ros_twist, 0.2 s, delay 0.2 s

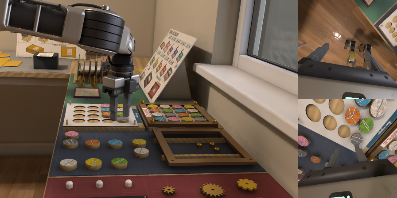R 468 -214 51, 1 0 -100, 97 25 1, 45. L 324 240 250, 0 0 -100, 0 -100 0, 110. Base. Camera -91 -1027 384, 61 74 -27, 78 -62 7

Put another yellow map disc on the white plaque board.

right_twist: {linear: {x: -0.024, y: -0.197, z: -0.002}, angular: {x: -0.04, y: -0.02, z: -0.07}}
right_gripper: {position: 0.045}
left_twist: {linear: {x: 0.000, y: 0.000, z: 0.000}, angular: {x: 0.00, y: 0.00, z: 0.00}}
left_gripper: {position: 0.110}
cmd_vel: {linear: {x: 0.000, y: 0.000}, angular: {z: 0.00}}
